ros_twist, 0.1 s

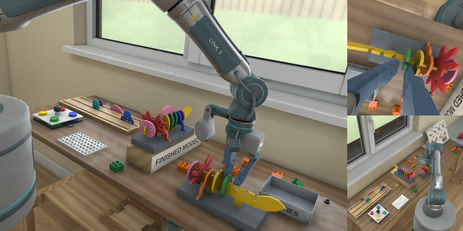R 512 -464 78, 0 1 -100, -12 99 1, 16. Base. Camera -80 -763 481, 70 62 -35, 69 -72 10

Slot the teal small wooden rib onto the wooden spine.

twist: {linear: {x: 0.000, y: 0.000, z: 0.091}, angular: {x: 0.00, y: 0.00, z: 0.00}}
gripper: {position: 0.016}
cmd_vel: {linear: {x: 0.000, y: 0.000}, angular: {z: 0.00}}
